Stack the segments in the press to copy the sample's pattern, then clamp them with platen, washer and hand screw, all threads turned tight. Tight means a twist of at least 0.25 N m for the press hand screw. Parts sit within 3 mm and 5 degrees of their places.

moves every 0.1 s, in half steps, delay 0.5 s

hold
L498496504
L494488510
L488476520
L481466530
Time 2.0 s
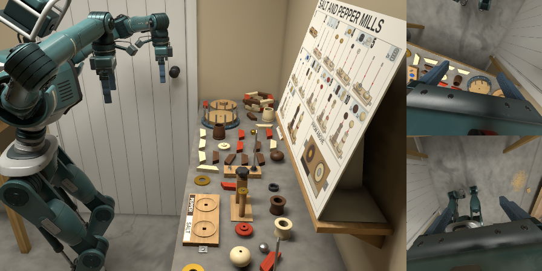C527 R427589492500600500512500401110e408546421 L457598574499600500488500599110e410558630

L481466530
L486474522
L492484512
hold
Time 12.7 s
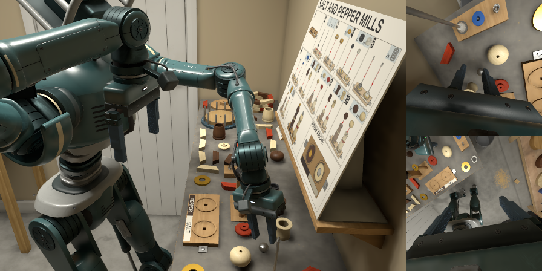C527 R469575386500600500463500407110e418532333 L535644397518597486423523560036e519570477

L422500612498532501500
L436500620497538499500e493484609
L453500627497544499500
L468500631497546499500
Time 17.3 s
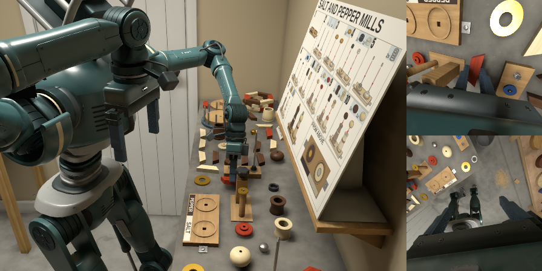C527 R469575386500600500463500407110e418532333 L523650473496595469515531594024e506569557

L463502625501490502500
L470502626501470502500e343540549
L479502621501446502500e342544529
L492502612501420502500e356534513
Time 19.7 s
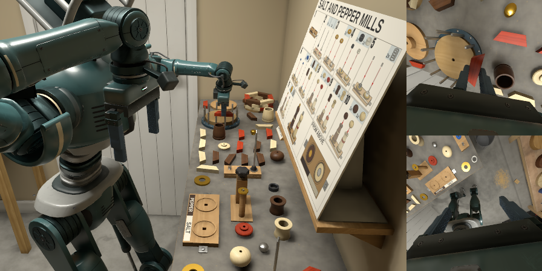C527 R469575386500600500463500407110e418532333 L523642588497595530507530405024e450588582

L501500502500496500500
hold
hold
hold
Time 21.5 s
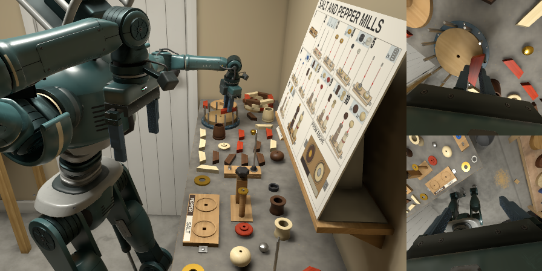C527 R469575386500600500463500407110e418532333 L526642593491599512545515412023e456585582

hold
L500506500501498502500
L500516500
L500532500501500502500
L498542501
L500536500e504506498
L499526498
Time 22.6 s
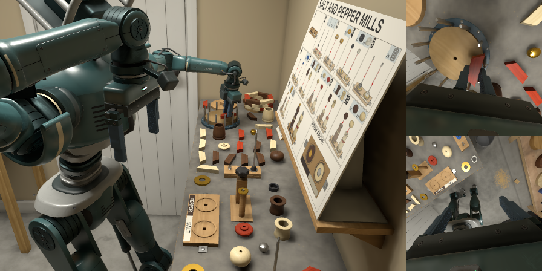C527 R469575386500600500463500407110e418532333 L526650593490599512545516412023e457585582

hold
hold
hold
L500500500500500500513
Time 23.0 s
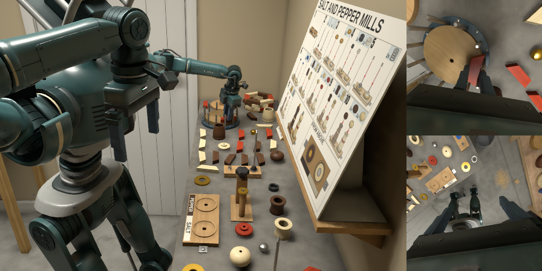C527 R469575386500600500463500407110e418532333 L526652593490599512545516412023e458585582

hold
hold
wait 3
L500490500
L499476498500498500500
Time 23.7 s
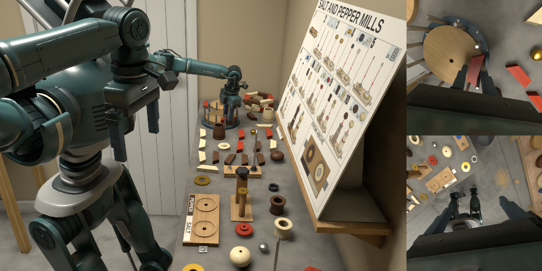C527 R469575386500600500463500407110e418532333 L526652593490599512545516412035e458585582

L495458489500494500500
L487446480499488498500
L477456460496476497500e473516500
L465474440495464496500e465526498
L454490418495450494500e454516499
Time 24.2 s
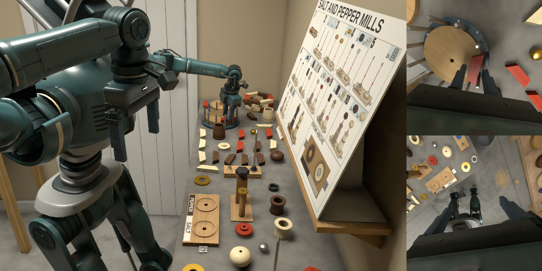C527 R469575386500600500463500407110e418532333 L526650593490599512546516412036e457585582

L444496400494440492500
L438500392494436492500e443502498
L436500389494434492500e442502496
L438500392494436492500e448514491
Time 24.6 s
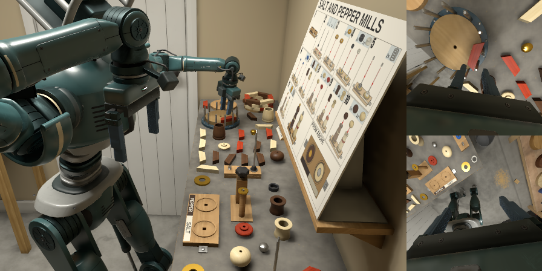C527 R468576386500600500463500407110e418532333 L523642587490599510557514419036e453586582

L444502400495440491500e456520489
L456512419496452493500e468516490
L466522439497464495500e478512491
L482524464496478497500e488508495
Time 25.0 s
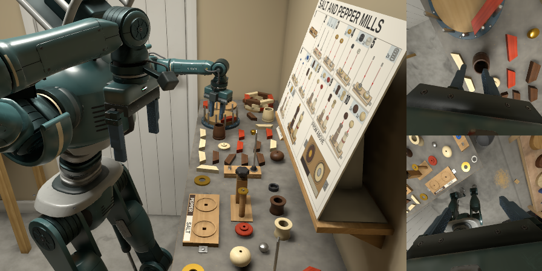C527 R469575386500600500463500407110e418532333 L511641566494600503586507450036e442589581

L490524485e494506496
L497516495500498500500
hold
hold
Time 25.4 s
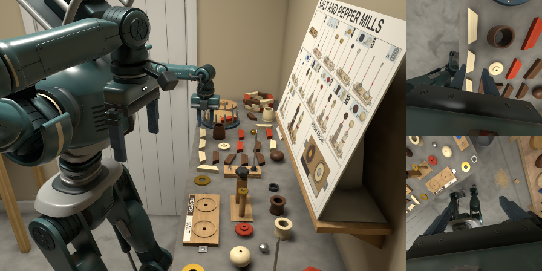C527 R468575386500600500463500407110e418532333 L499643546500600501599500489036e432592579

hold
hold
hold
L498508501
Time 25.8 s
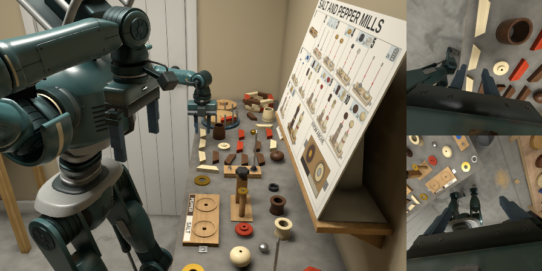C527 R469575386500600500463500407110e418533333 L498646544500600500600500494036e431593579

L499518503
L498534505
L498548505
L498554505
L499550503
L498538501498500501500e509490504
L498526501e510486506
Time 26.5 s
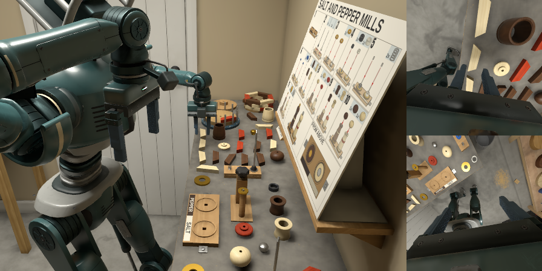C527 R468575386500600500463500407110e418533333 L498649545500600500600500494036e431593579

L500512500e506492504
Le503498501
hold
hold
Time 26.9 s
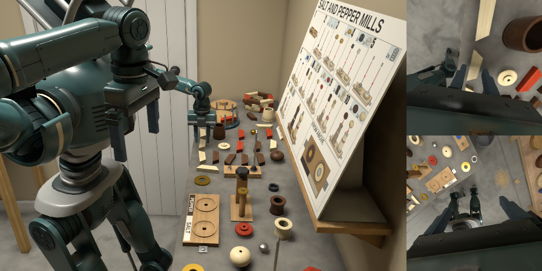C527 R469575386500600500463500407110e418533333 L498659546500600500600500494036e431592579

L500500500500500500464
hold
hold
hold
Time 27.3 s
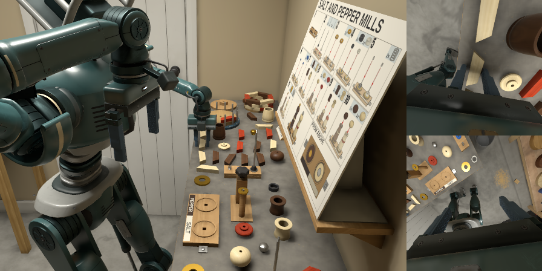C527 R469575386500600500463500407110e418532333 L498662546500600499600500494036e433590580

hold
hold
L500488500
L500472500
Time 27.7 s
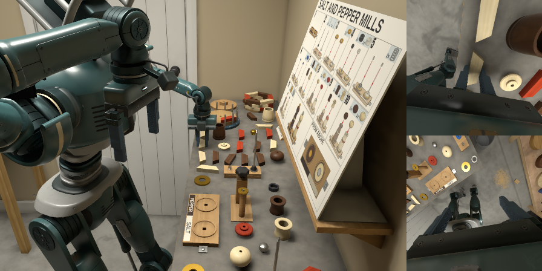C527 R469575386500600500463500407110e418532333 L498662546500600499600500494023e433590580

L500446500
L500424504e487496497
L503422514500492500500e485502497
L508432529500480500500e494502496
L517456554501464502500e495506498
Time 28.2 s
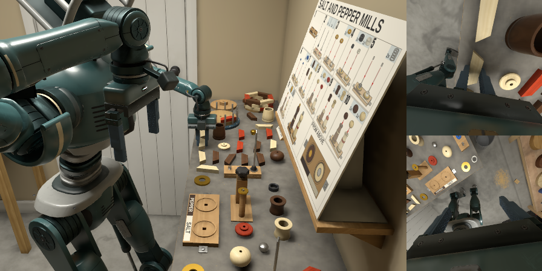C527 R469575386500600500463500407110e418532333 L498660546500600499600500494023e432590580

L523480580501450502500e496508497
L531496603501436502500e502508499
L533500618503426501500e512508501
L535500621502424499500e520504503
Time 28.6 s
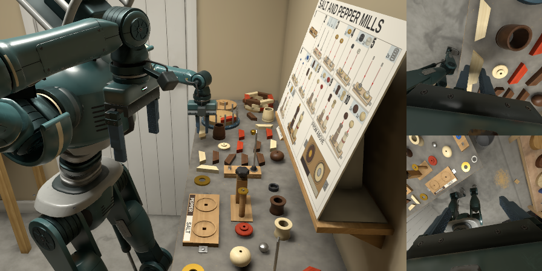C527 R468576386500600500463500407110e418532333 L498645548500600499600500498023e430589579

L534502615502426499500e528500506
L530502597502438499500e530496507
L523502576503452501500e527500504
L515504551503468501500
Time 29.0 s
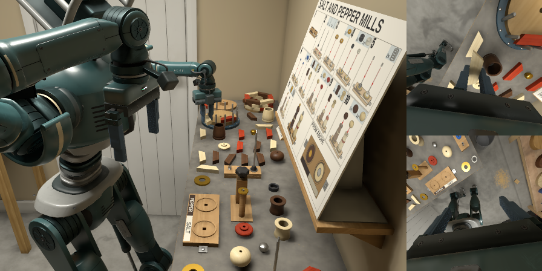C527 R468575386500600500463500407110e418532333 L504641566499600499593501537023e429591579

L509506531502480499500
L505504513
hold
L500500500
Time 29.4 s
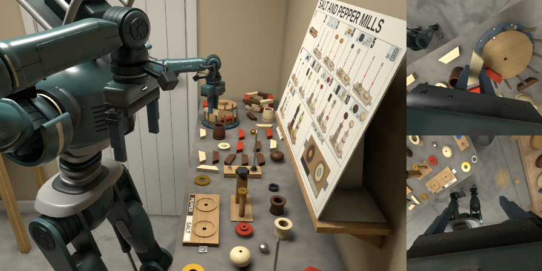C527 R469575386500600500463500407110e418532333 L511641589500600499561501579023e436591580

hold
hold
hold
hold
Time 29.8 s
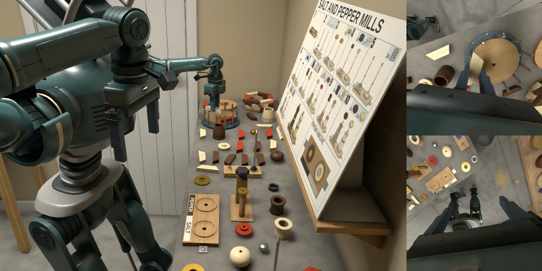C527 R469575386500600500463500407110e418532333 L512642593500600499554500584023e438591580

L497508504
L495520507
L495536507
L496548502
L501542497
L503530496e503514496
L503520496e503514496
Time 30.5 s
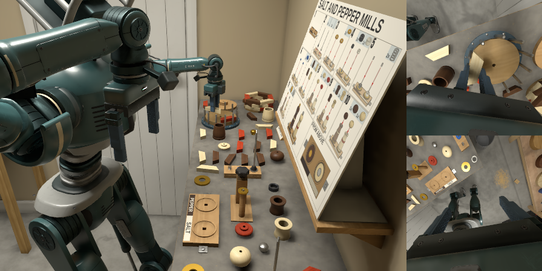C527 R469575386500600500463500407110e418532333 L511644594500600499554500584023e437591580

L503514496e502504499
hold
hold
hold
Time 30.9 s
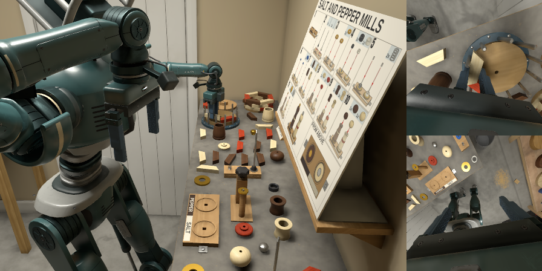C527 R469575386500600500463500407110e418532333 L511653594500600500554500584023e437593580

hold
hold
L500502500498500501513
hold
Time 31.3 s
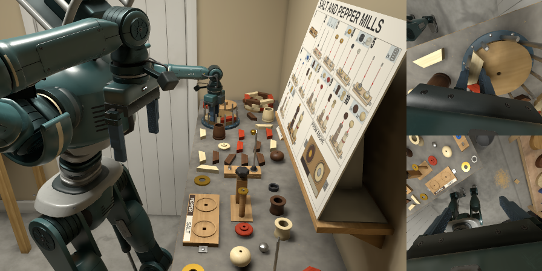C527 R469575386500600500463500407110e418532333 L512654594500600500554500584023e438593580

L502500499500500500500
hold
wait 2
L500486500
L499470498
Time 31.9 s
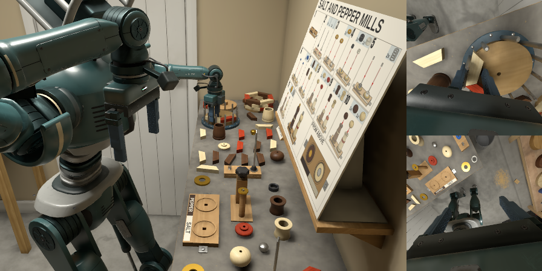C527 R469575386500600500463500407110e418532333 L512655594500600499554501584036e438593580

L502452490500504500500
L504440478500512500500e496492502
L508452451500526500500e503498501
L513472424500540500500
L518488394500554500500
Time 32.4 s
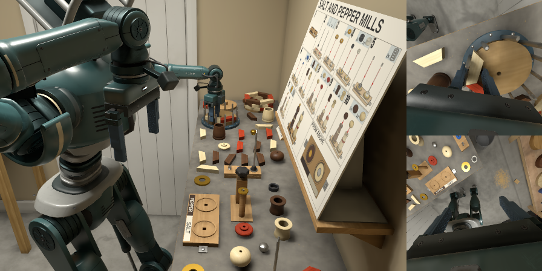C527 R469575386500600500463500407110e418532333 L512653594500600499554501584036e438592580

L521496375498564501500e532488506
L523500365498570501500e546488506
L524500362500572500500e562480507
L524500362500572500500e577470505
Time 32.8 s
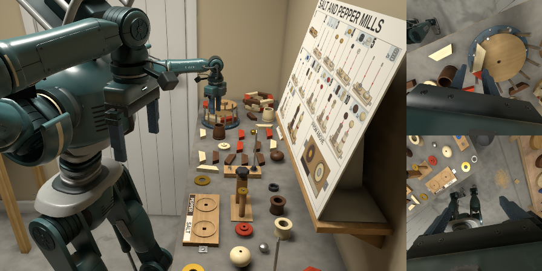C527 R468575386500600500463500407110e418532333 L513642586500600499565500576036e438591580

L524500362498572501500
L523498365497570499500
L520502373497566499500
L516510395498556501500
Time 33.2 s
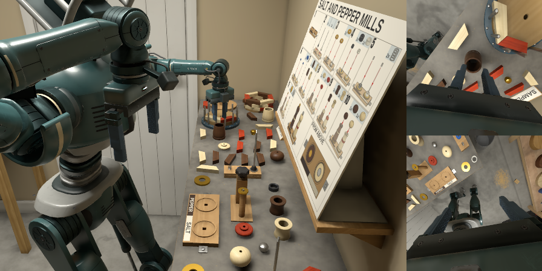C527 R469575386500600500463500407110e418532333 L517641560500600500593500538036e447587582

L513518417500542500500
L508524451499526498500
L504526478497512499500
L504516494
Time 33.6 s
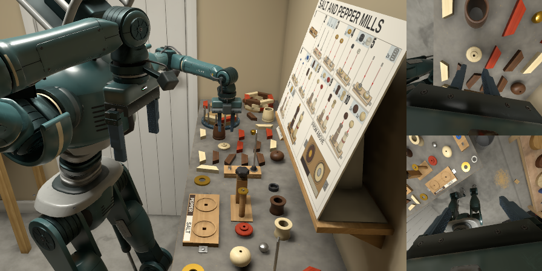C527 R469575386500600500463500407110e418532333 L522641531500600500599500487036e469577580

L502506499
hold
hold
hold
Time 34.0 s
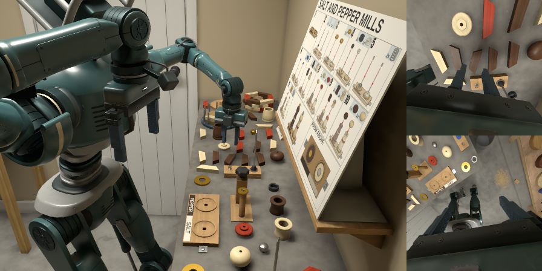C527 R469575386500600500463500407110e418532333 L524645517500600501592501461036e481571576

L501508502
L501518502
L499534503
L499546503e511506495
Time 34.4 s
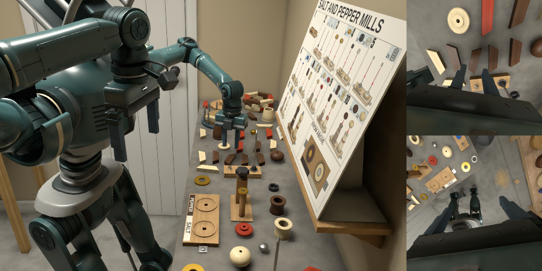C527 R469575386500600500463500407110e418532333 L524647516500600500592500460036e482571575

Re502504499 L499552503e514510493
L499550503
L498538501
L500524500
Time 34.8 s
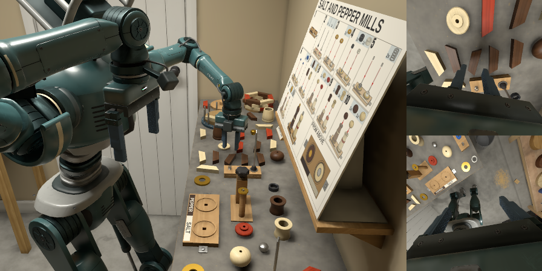C527 R469575386500600500463500407110e418532333 L525649516500600500592500460036e483571575

L500510500
hold
hold
L500500500502500499464
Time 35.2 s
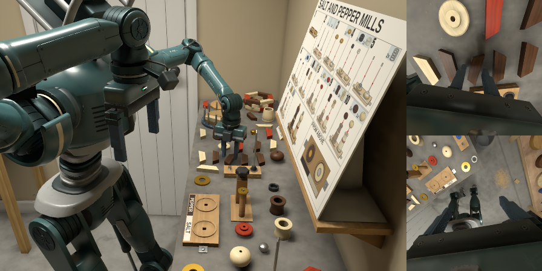C527 R469575386500600500463500407110e418533333 L524661517500600500592500460036e486573573

hold
hold
L500500500
hold
hold
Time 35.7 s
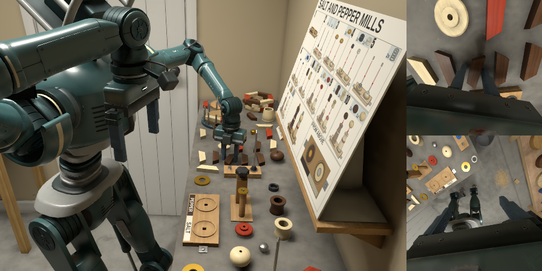C527 R469575386500600500463500407110e418533333 L524662517500600500592500461036e487573573

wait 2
L500488500
L500474500
L500450500
L500430500
L502420499
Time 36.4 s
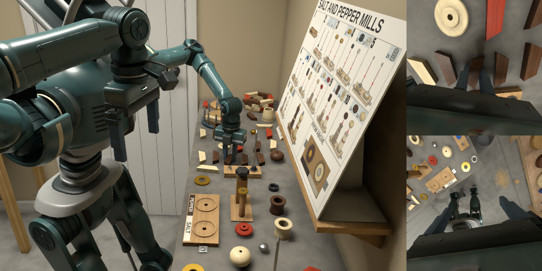C527 R469575386500600500463500407110e418533333 L524662517500600500592500461023e487573572

L502420499
L500440500
L500464500
L501484502
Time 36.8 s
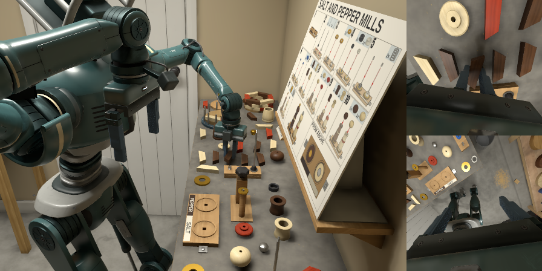C527 R469575386500600500463500407110e418533333 L524656517500600500592500461023e484573574

hold
L500500500
hold
B499501500
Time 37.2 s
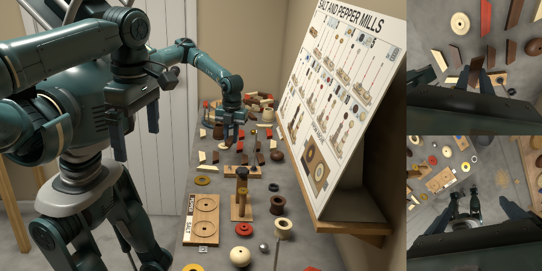C527 R468575386500600500463500407110e418533333 L524641517500600500592500460023e480572576

B498504501
B496509502
B493515503
B491521504
B488527506
